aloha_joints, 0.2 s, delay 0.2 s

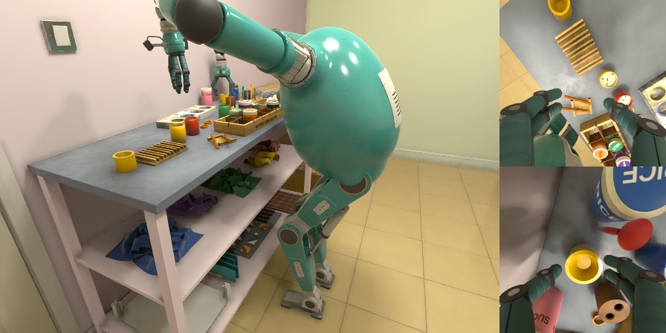R joints 119 57 -103 52 -67 81 -8, 659 -320 894, 0 -2 -100, -91 -41 1, 61, tips 0 -40 145, 12 39 146, -12 39 147. L joints 148 109 -100 121 -65 101 9, 370 361 1044, 0 0 -100, 83 -56 0, 61, tips 0 40 145, 12 -38 147, -12 -38 147. Torso joints 400. Base. Camera -236 1030 1167, 44 -80 -41, -88 -47 -3
[2.580, 1.899, -1.739, 2.111, -1.140, 1.766, 0.150, 0.48, 0.000, 0.040, 0.145, 0.012, -0.038, 0.147, -0.012, -0.038, 0.147, 2.077, 0.993, -1.793, 0.900, -1.163, 1.418, -0.137, 0.49, 0.000, -0.040, 0.145, 0.012, 0.039, 0.146, -0.012, 0.039, 0.147, 0.400, 0.000, 0.000, 0.000]

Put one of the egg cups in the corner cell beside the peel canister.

[2.580, 1.899, -1.739, 2.111, -1.140, 1.766, 0.150, 0.49, 0.000, 0.040, 0.145, 0.012, -0.039, 0.147, -0.012, -0.039, 0.147, 2.072, 0.992, -1.793, 0.900, -1.164, 1.412, -0.136, 0.28, 0.000, -0.031, 0.145, 0.012, 0.030, 0.147, -0.012, 0.030, 0.147, 0.400, 0.000, 0.000, 0.000]
